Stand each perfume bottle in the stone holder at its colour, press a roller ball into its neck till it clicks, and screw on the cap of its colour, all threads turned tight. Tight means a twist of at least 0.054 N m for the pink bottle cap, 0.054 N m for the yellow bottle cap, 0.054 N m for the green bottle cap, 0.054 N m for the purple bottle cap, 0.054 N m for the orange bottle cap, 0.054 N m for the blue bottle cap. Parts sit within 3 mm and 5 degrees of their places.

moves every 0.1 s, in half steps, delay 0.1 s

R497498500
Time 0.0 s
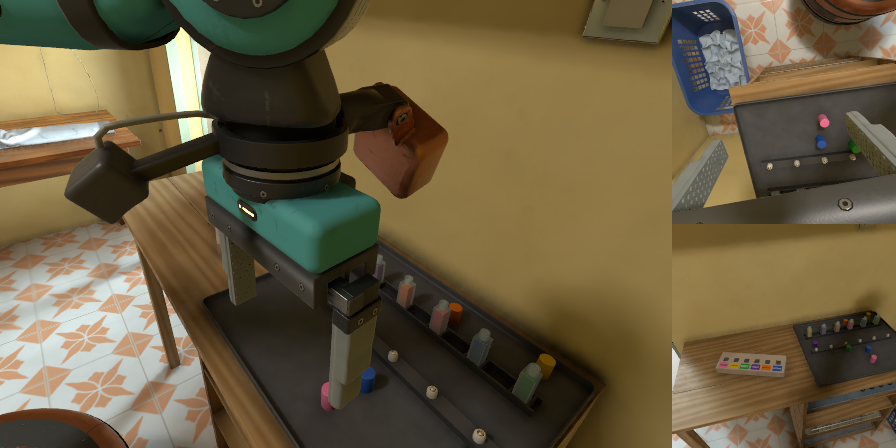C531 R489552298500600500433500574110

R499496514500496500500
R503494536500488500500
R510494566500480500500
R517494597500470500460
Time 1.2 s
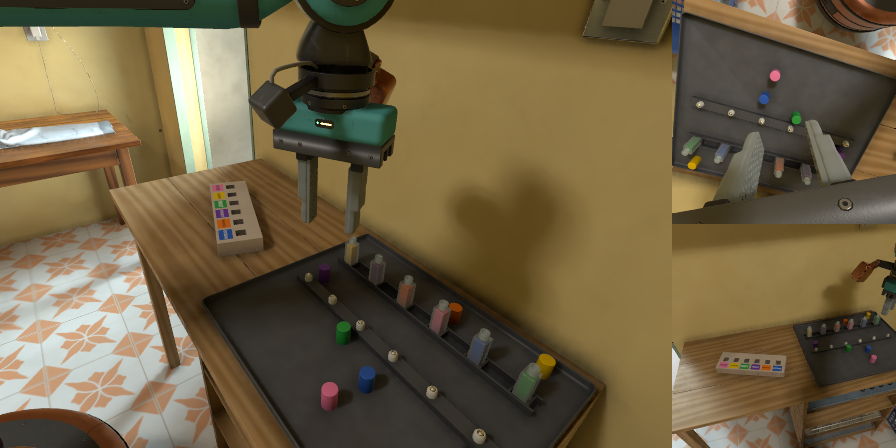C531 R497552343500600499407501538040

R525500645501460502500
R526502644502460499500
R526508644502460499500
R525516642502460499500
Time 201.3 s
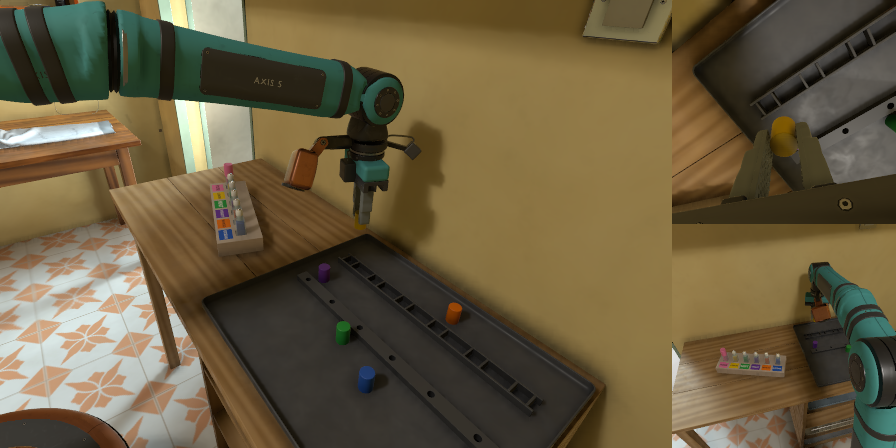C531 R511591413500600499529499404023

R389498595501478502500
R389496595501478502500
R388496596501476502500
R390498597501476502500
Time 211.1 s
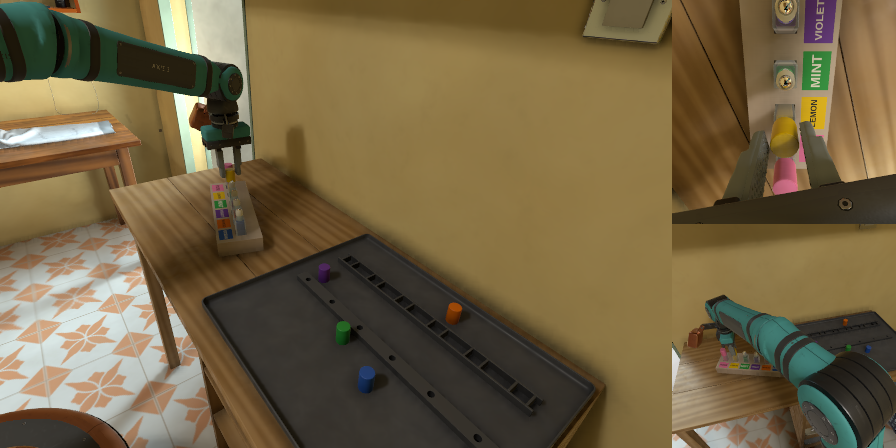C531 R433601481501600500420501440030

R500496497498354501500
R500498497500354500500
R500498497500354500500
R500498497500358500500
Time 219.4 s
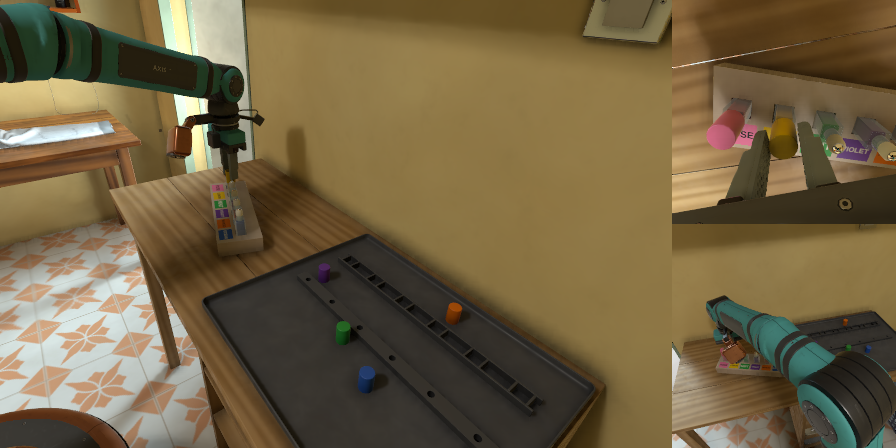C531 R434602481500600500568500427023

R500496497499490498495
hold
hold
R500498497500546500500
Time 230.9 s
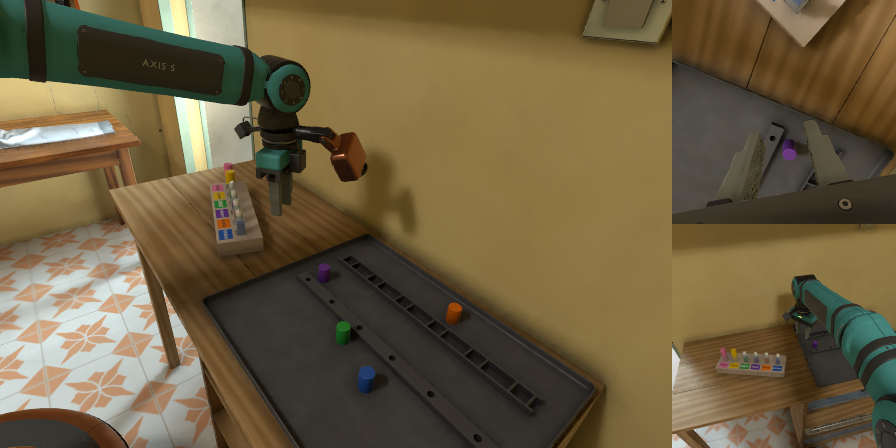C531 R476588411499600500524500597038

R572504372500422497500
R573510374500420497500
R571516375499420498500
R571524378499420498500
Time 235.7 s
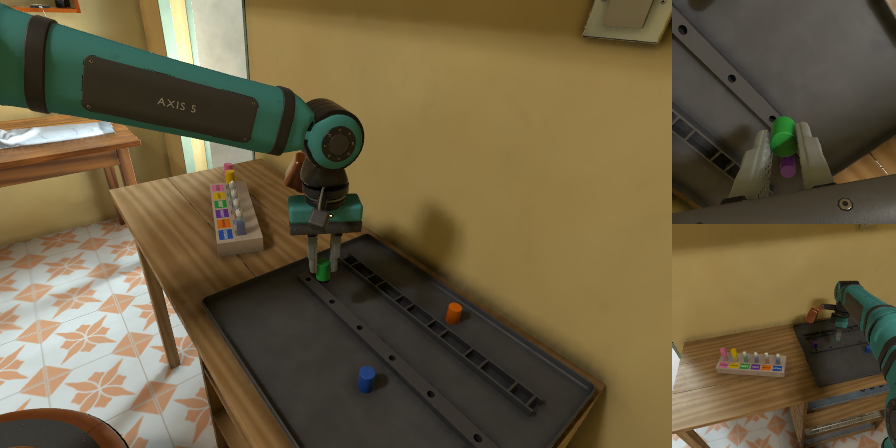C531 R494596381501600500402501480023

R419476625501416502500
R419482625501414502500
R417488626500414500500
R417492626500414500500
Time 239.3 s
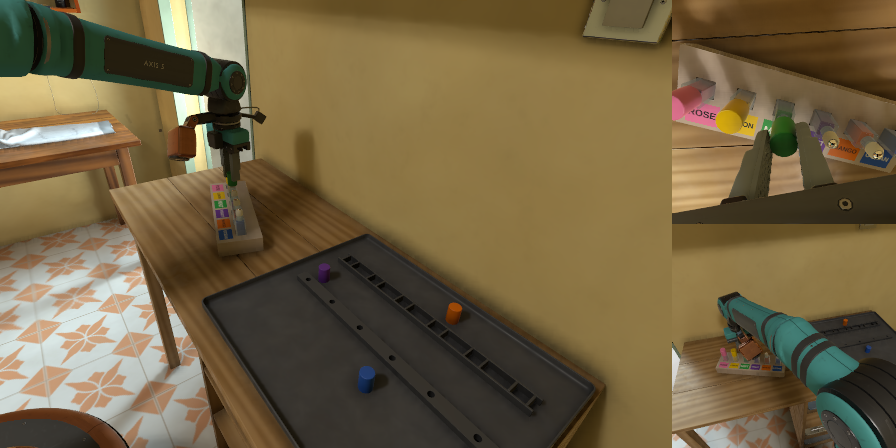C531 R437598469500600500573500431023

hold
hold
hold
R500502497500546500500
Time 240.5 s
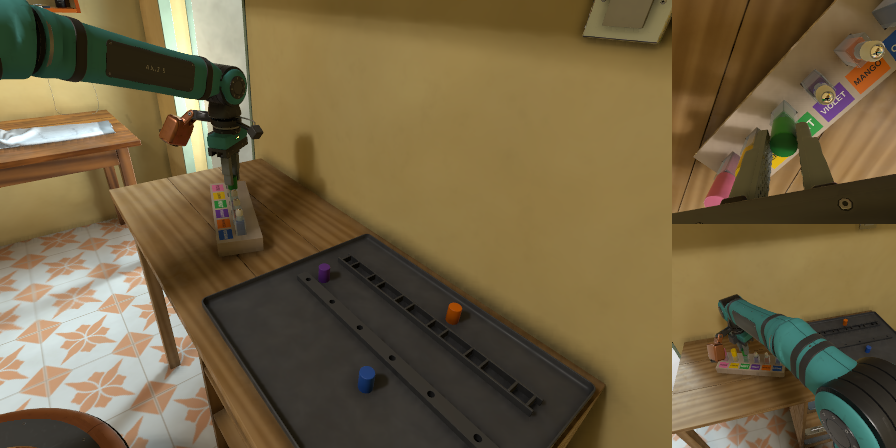C531 R437600469500600500464500407023

R499502498502646499500
R500502497502648499500
R500502497502648499500
R500502497502648499500
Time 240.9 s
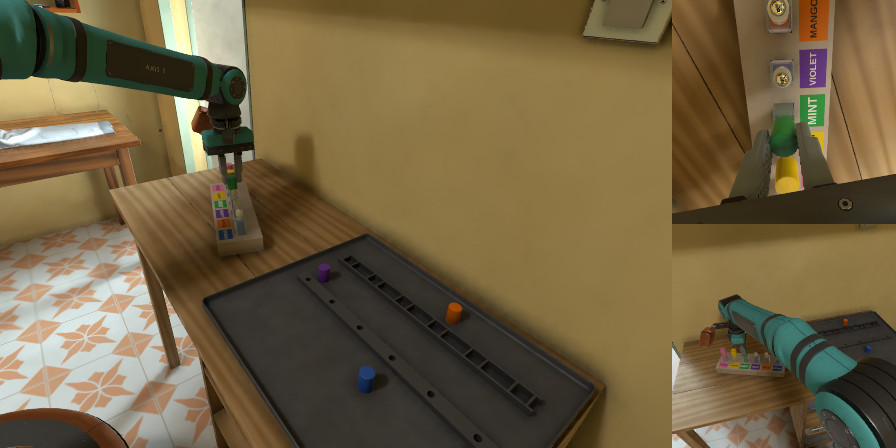C531 R437600469500600500408500462023

R500502497502648499500
R500500497502648499500
R500500497499648498500
R500500497499648498500
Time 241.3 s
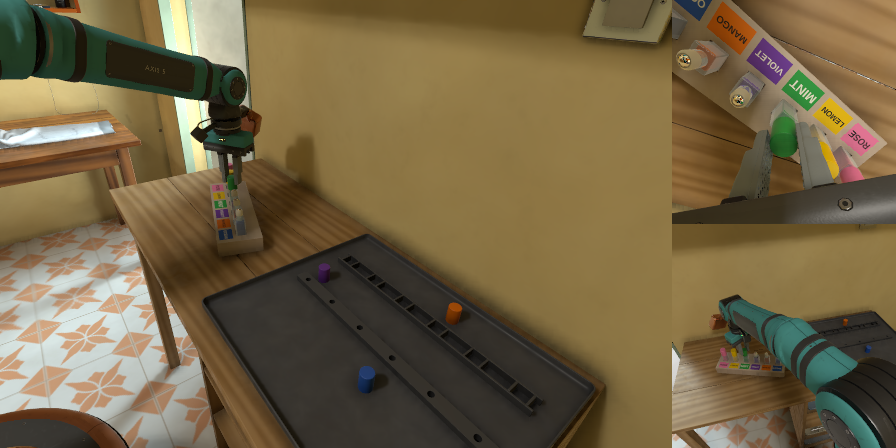C531 R437601469500600500409500541023

R500500497499648498500
R500500497499646498500
R500500497499646498500
R500500497499648498500
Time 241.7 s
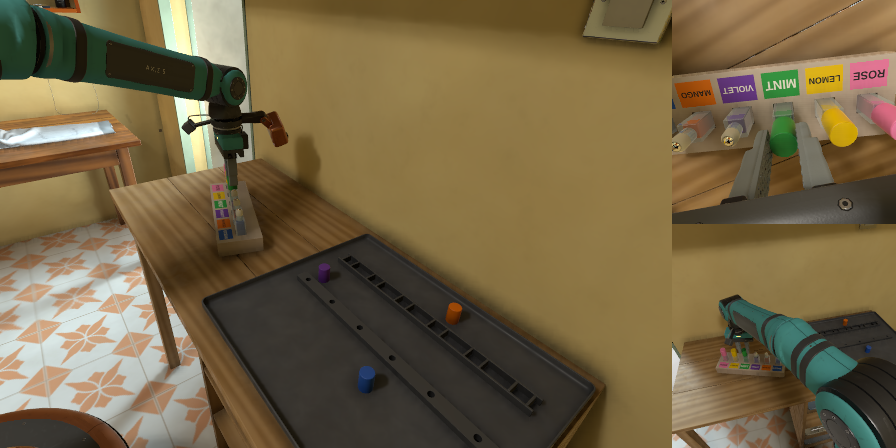C531 R437601469499600500468500595023

R500500497499648498500
R500500497499648498500
R500500497499648498500
R500500497500648500500
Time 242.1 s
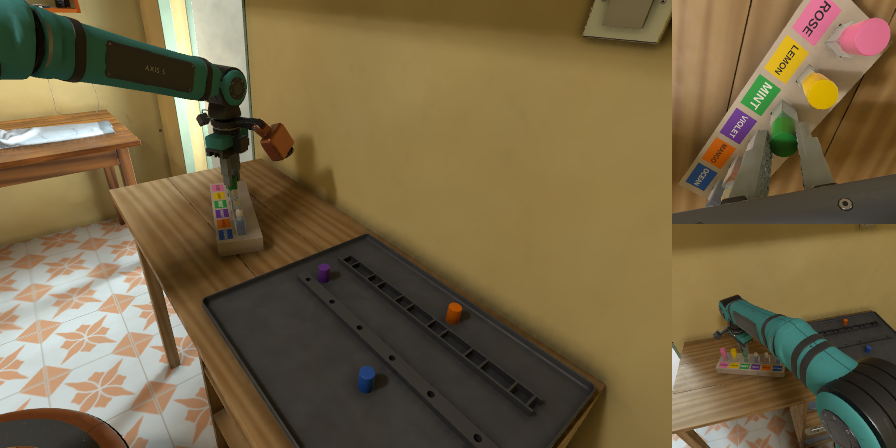C531 R437601469500600500547500588023

R500500497500648500500
R500500497500642500500
R500500497500632500500
R500500497500610500500
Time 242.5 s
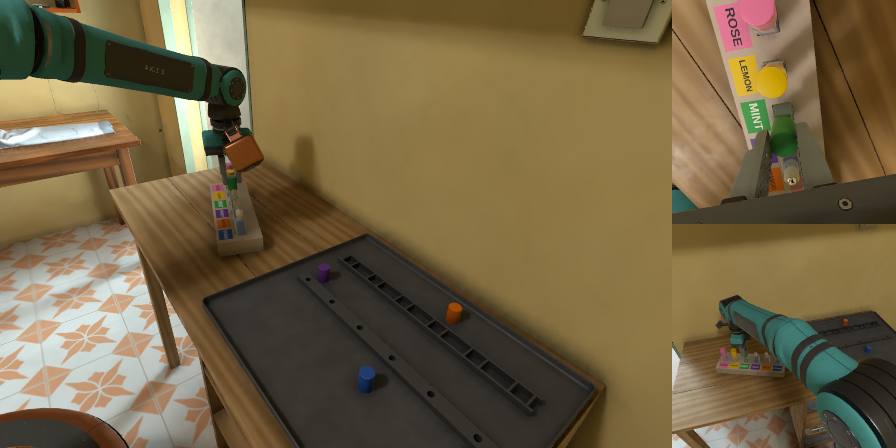C531 R437601469500600500596500527023

R500500497500584500510
R500500497500554500507
hold
R499496498500512500500
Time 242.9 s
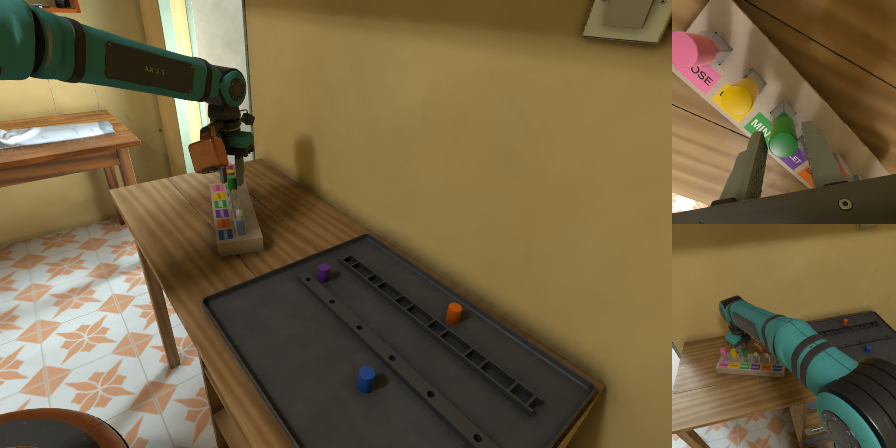C531 R437601469500600500597500475030

hold
hold
hold
hold
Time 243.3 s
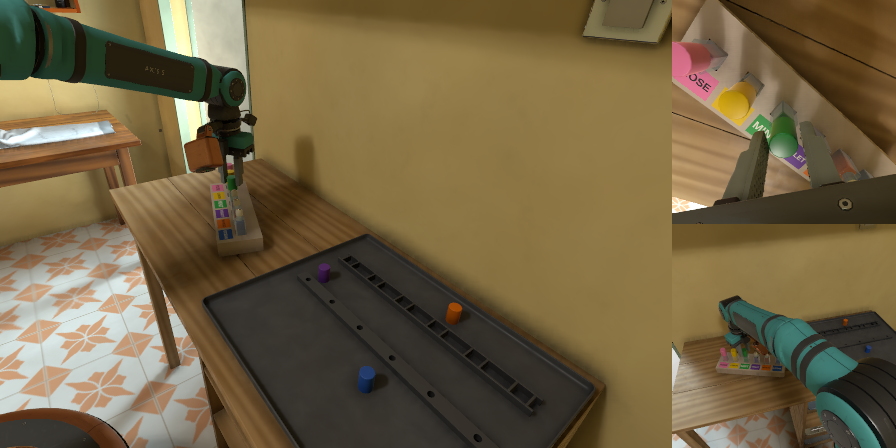C531 R437601469500600500595500470030

hold
R500496497500454500500
R500496497500410500500
R500498497500372500500
R499498498500360500500
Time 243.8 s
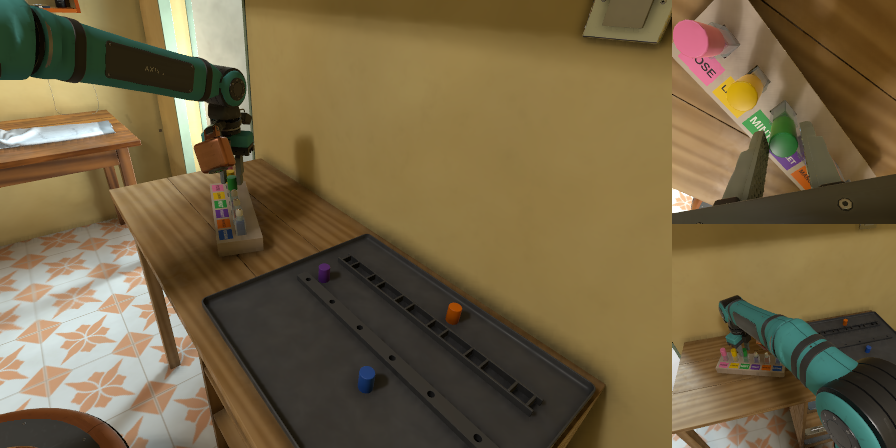C531 R437601469500600500600500497030

R499498498500354500500
R499496498500354500500
R500496497500354500500
R500498497502354499500
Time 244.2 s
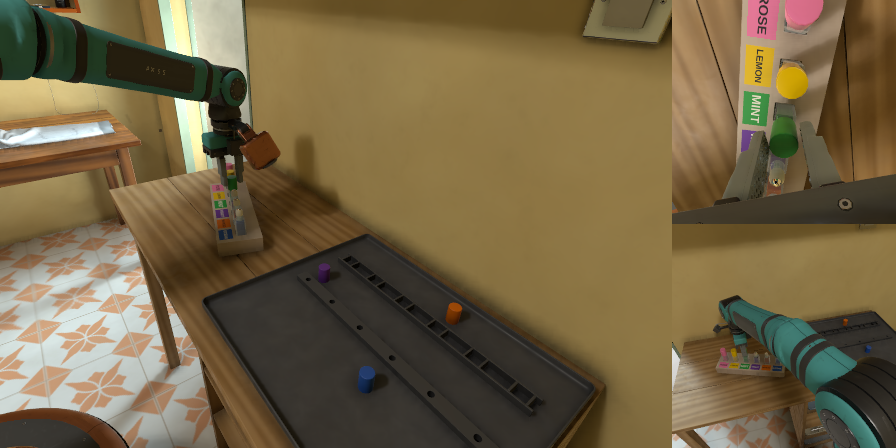C531 R437601469500600500572500570030

R500498497502354499500
R500498497502354499500
R499496498500354500500
R499496498500354500500
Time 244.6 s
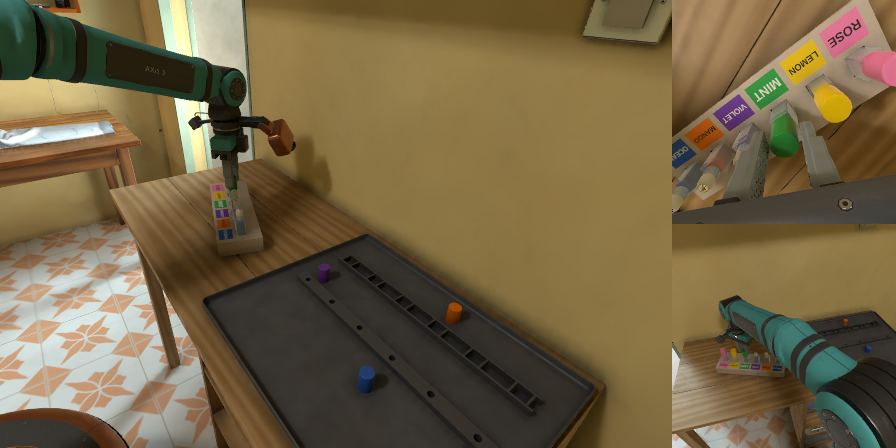C531 R437601469500600500498500600030

R499498498500354500500
R500498497501354502500
R500498497501354502500
R500496497501354502500
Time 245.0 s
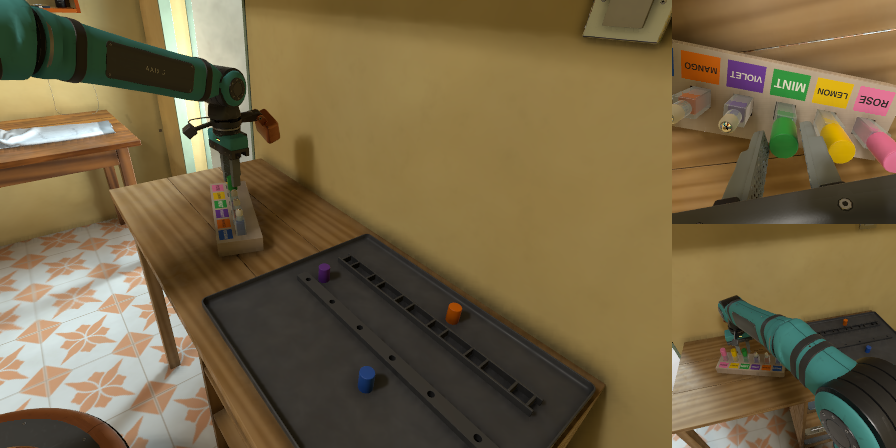C531 R437601469500600499426500567030

R500496497500354500500
R500496497500354500500
R500498497500354500500
R499498498501354502500
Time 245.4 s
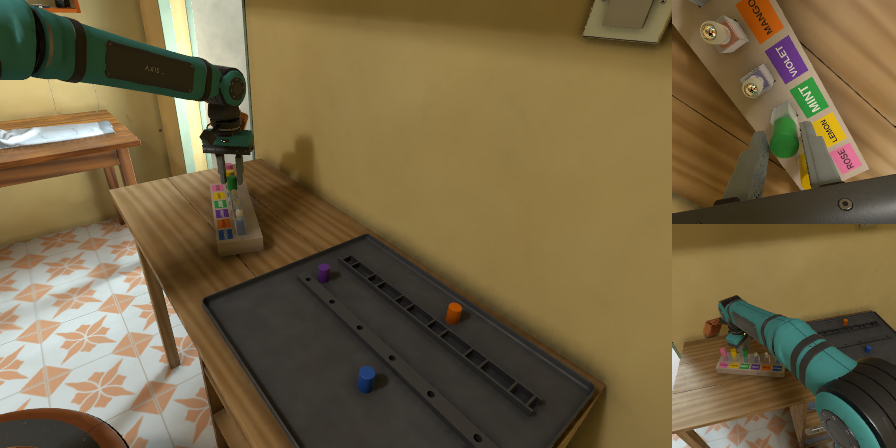C531 R437601469501600500400501492030

R499498498501354502500
R499496498501354502500
R500496497500354500500
R500498497500354500500
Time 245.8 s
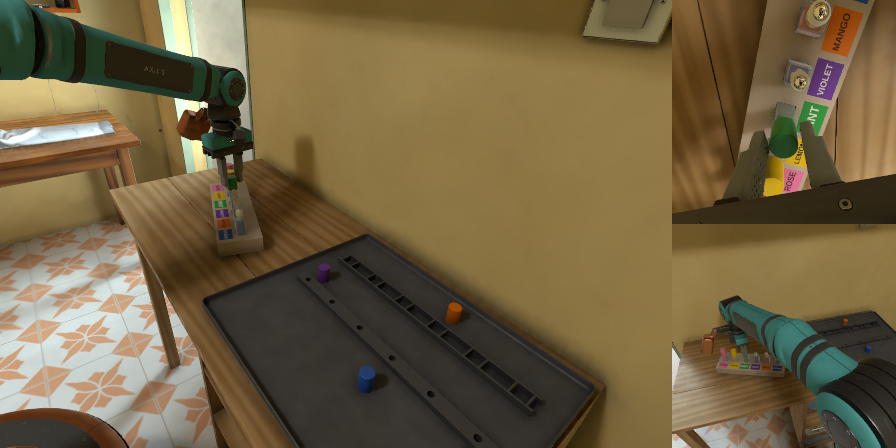C531 R437601469500600500437501422030

R500498497498354501500
R500498497498354501500
R502498499500358500500
R499498498500368500500
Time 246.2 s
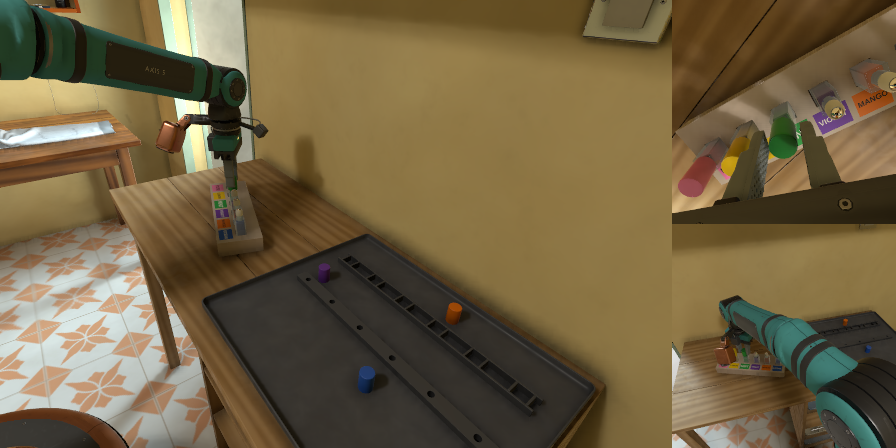C531 R437601469500600500514500401030

R499496498500390500500
R499496498499416498490
R500496497499448498500
R500498497499472498500
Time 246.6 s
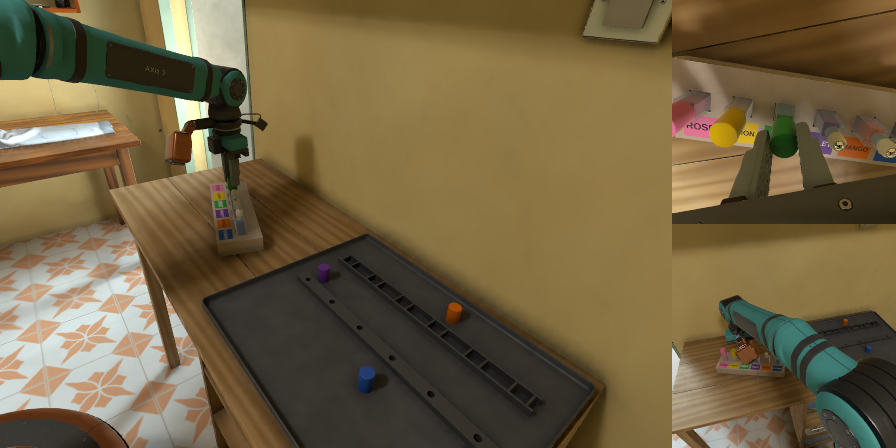C531 R437601469500600500567500426023

R500498497500490500495
hold
hold
hold
R499498498500546500500
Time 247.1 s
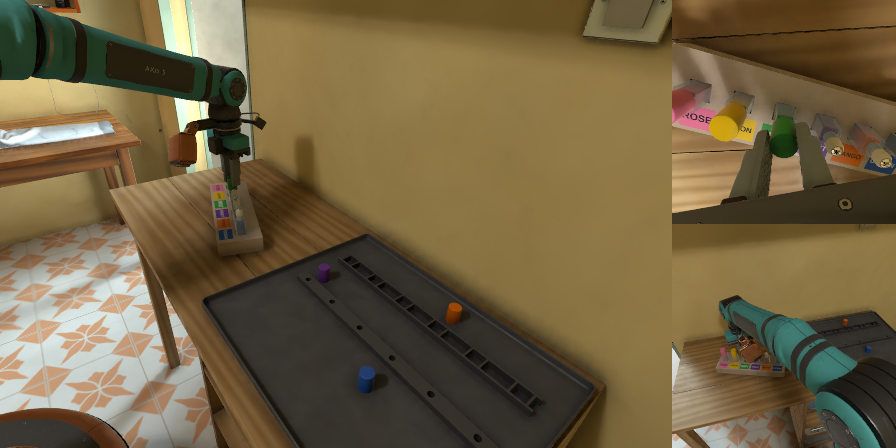C531 R437601469500600500573500431023

R499498498500590500500
R499498498500628500500
R500498497500640500500
R500498497500644500500
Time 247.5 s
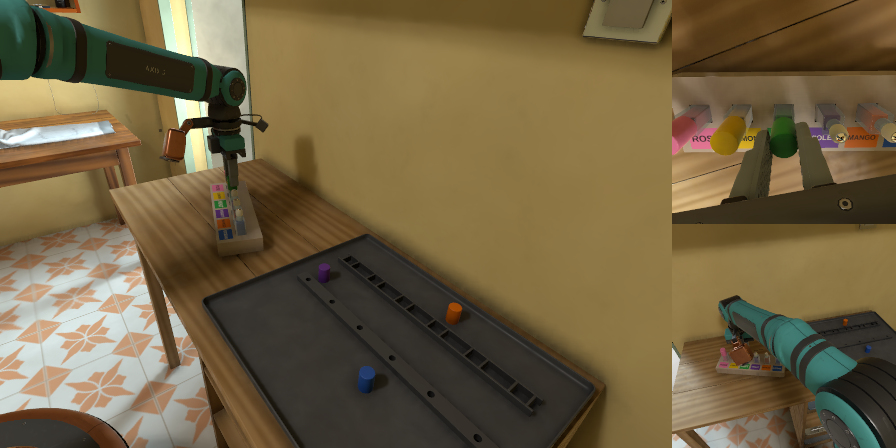C531 R437601469500600500542500409023

R500498497502646499500
R500498497502646499500
R500498497502646499500
R500498497502646499500
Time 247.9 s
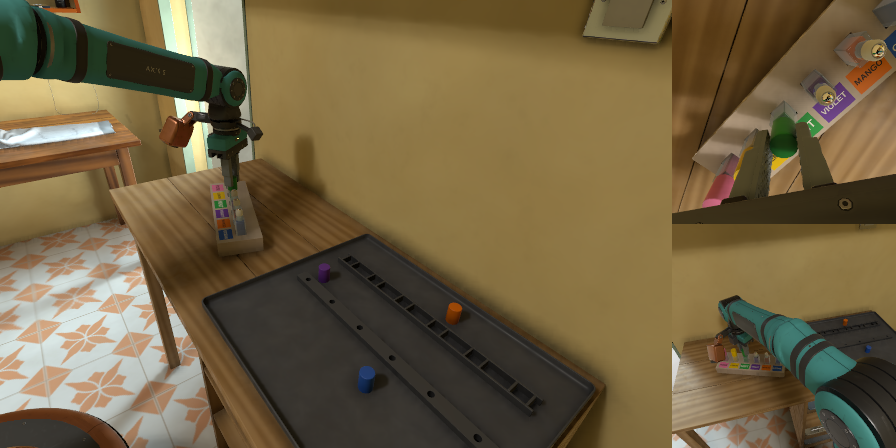C531 R437601469500600499464499407023

R500498497502646499500
R500498497502646499500
R500498497502646499500
R502498499500646497500
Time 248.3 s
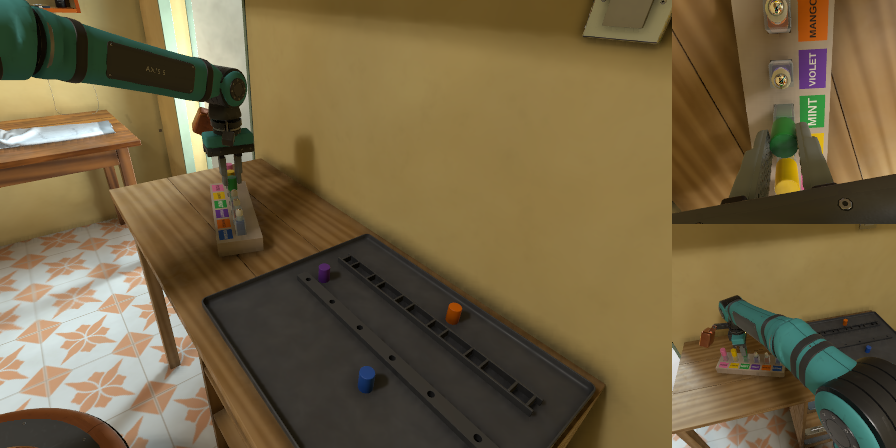C531 R437601469499600500407499462023

R502498499500646497500
R502498499500646497500
R499498498500646497500
R499498498502646499500
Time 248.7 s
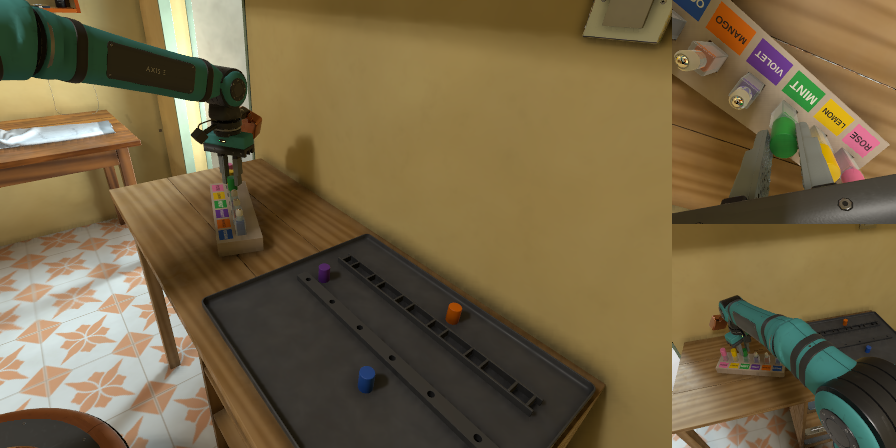C531 R437601469500600500409500542023

R499498498502646499500
R500498497500646500500
R500498497500646500500
R500500497499646498500
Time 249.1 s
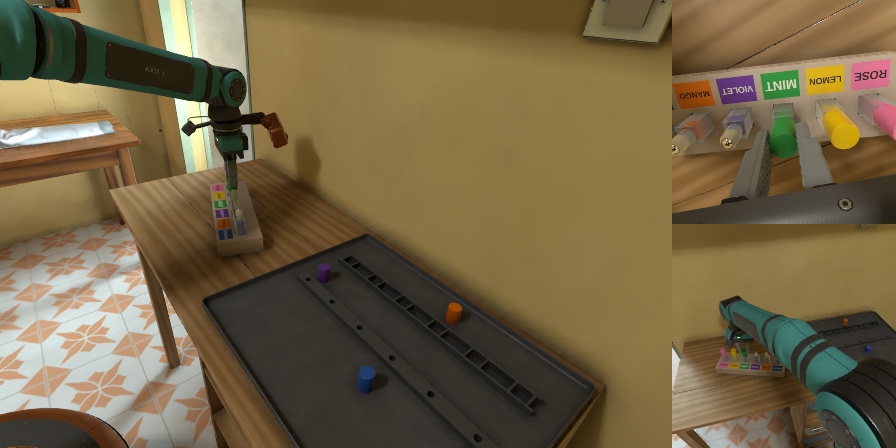C531 R437601469500600500468500595023

R500500497499646498500
R500500497499646498500
R502500499500648500500
R502500499500648500500
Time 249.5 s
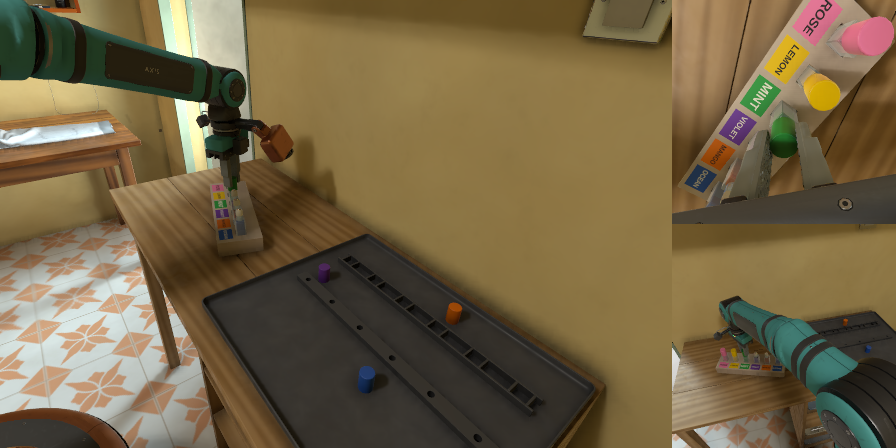C531 R437602469500600500547500588023

R502500499500646500500
R500500497500640500500
R499500498500632500500
R499500498500610500500
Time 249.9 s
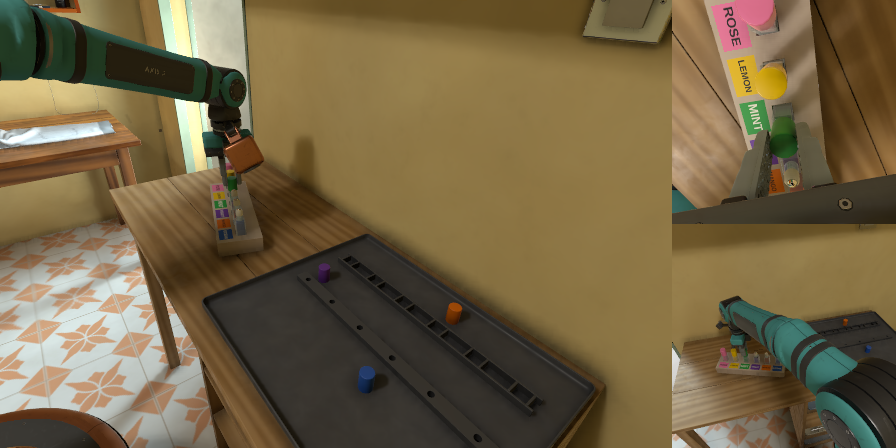C531 R437602469500600500596500527023

R502500499500584500510
R502498499500552500507
hold
R499496498500510500500
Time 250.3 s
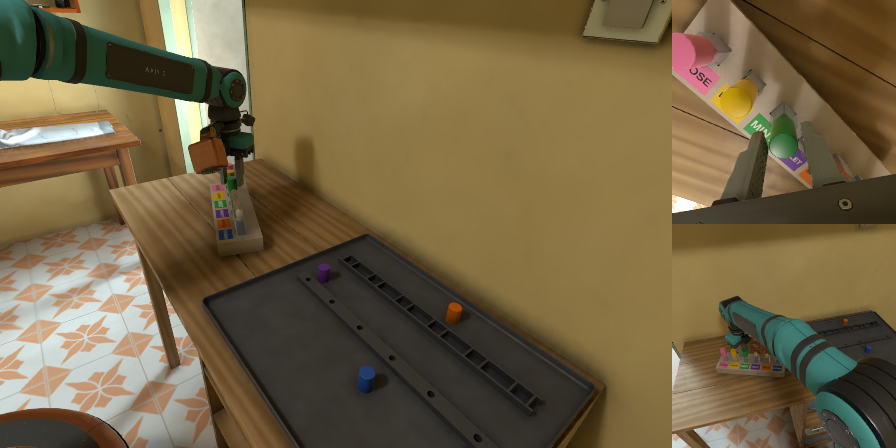C531 R437602469500600500597500474032

hold
hold
hold
R500498497500454500500
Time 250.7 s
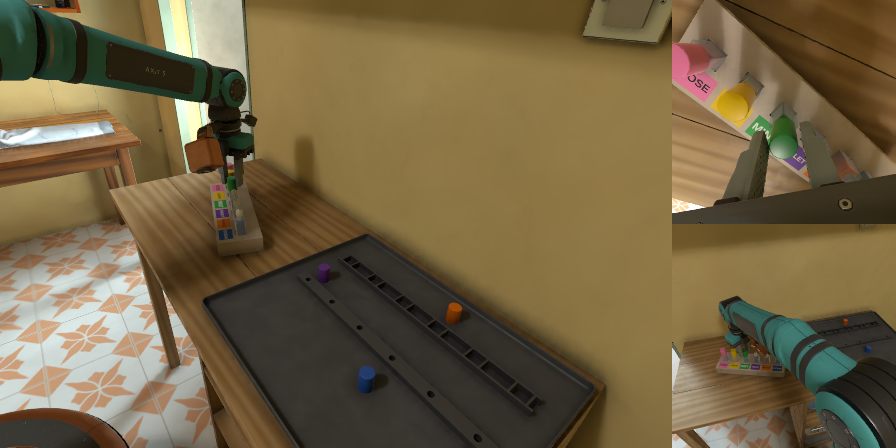C531 R437602469500600500595500470030

R500498497500410500500
R500498497500372500500
R499498498500360500500
R499498498500354500500
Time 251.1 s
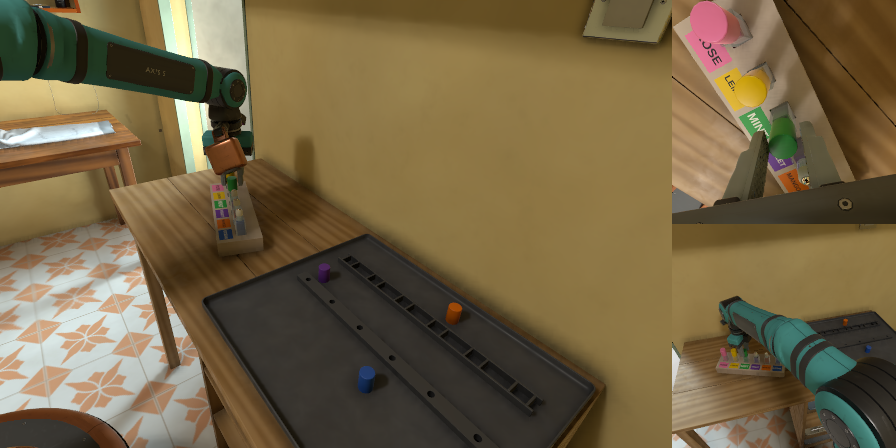C531 R437602469500600500599500516030

R499498498500354500500
R500496497500354500500
R500496497500354500500
R500496497500354500500
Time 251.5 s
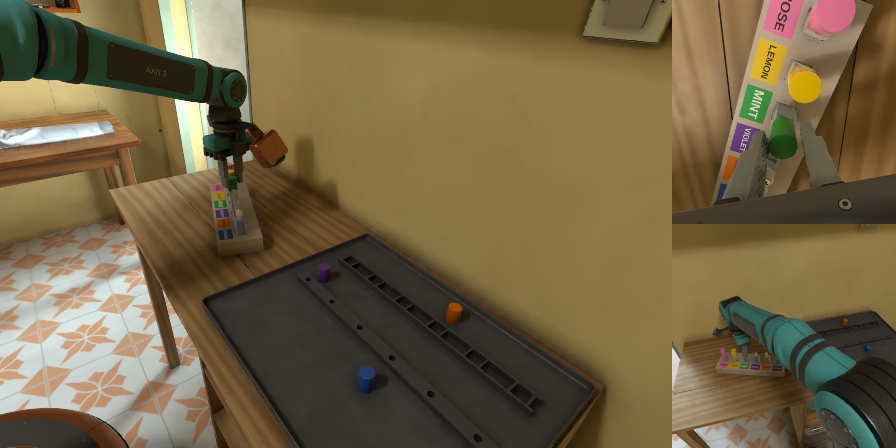C531 R437602469500600499556500583030

R500498497500354500500
R499498498501354502500
R497498497501354502500
R497498497503354500500
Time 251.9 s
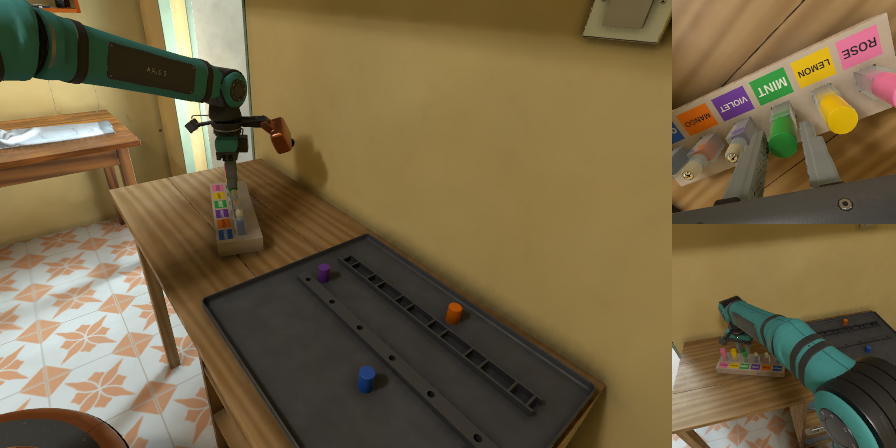C531 R437602469500600499478501598030

R500496497503354500500
R500496497503354500500
R500496497500354500500
R500498497500354500500
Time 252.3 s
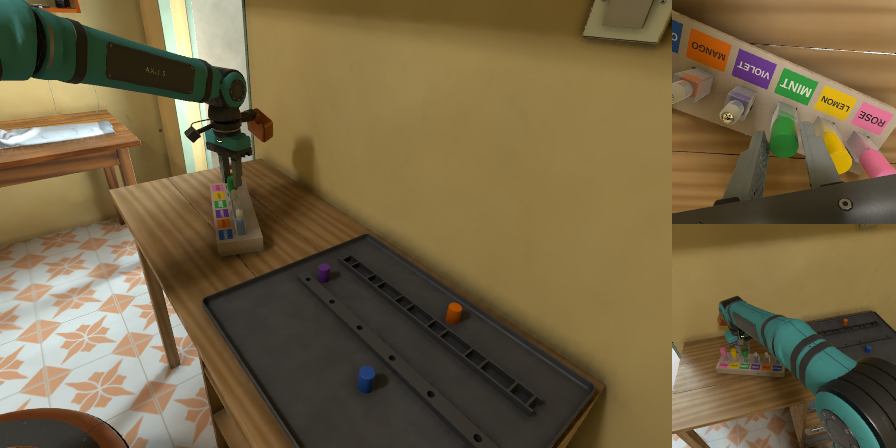C531 R437602469500600500414500551030

R500498497500354500500
R500498497500354500500
R500496497500354500500
R499496498498354501500
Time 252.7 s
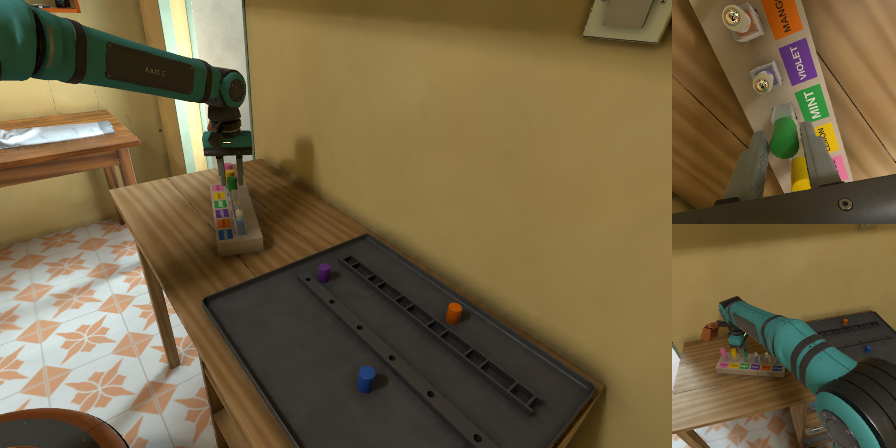C531 R437602469501600500404501472030

R499496498498354501500
R499498498498354501500
R500498497501354502500
R500498497501354502500
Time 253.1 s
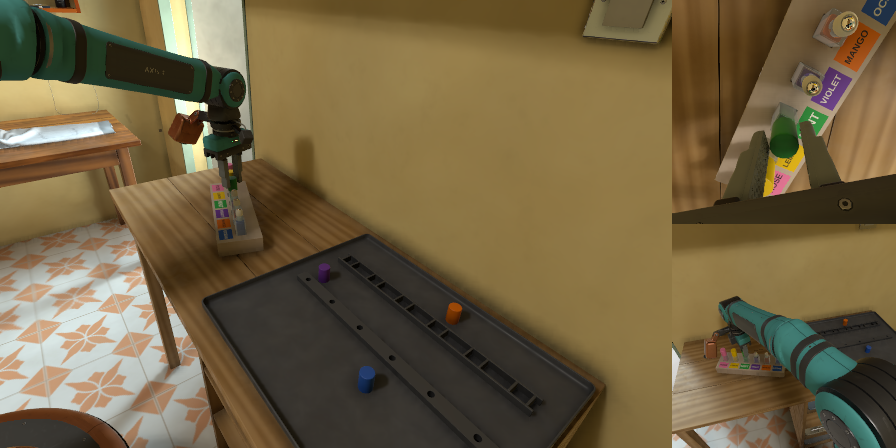C531 R437602469501600500454500411030

R500498497500354500500
R499498498498358501500
R499498498497368500500
R500496500500390500500
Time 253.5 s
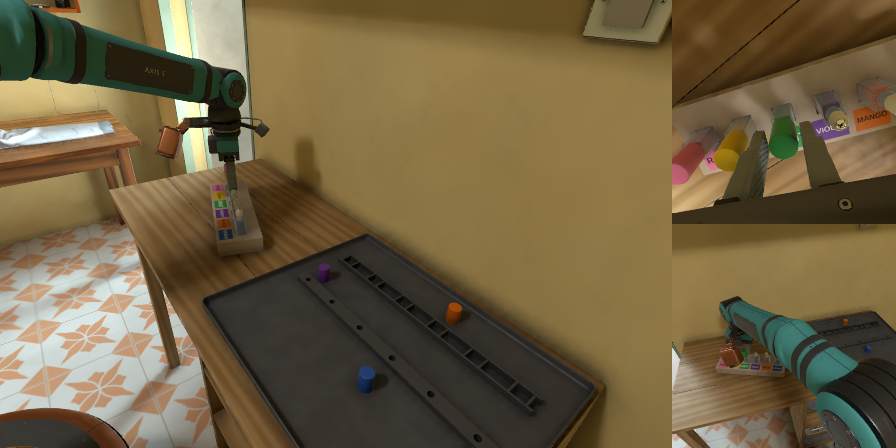C531 R437602469500600500533500405030

R502496499500416500490
R500496497500448500500
hold
R499498498500490500495
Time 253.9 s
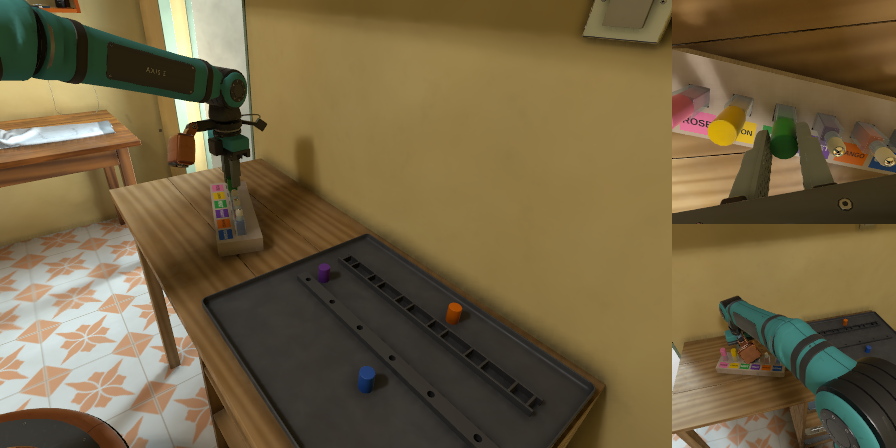C531 R437602469500600500571500430023

hold
hold
hold
R500498497500546500500
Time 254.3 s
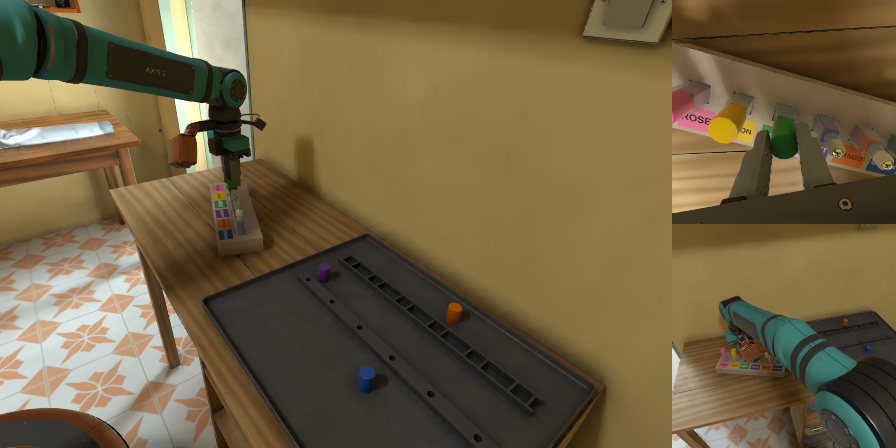C531 R437602469500600500573500431023

R500498497500590500500
R500498497500628500500
R500498497500640500500
R500498497500644500500
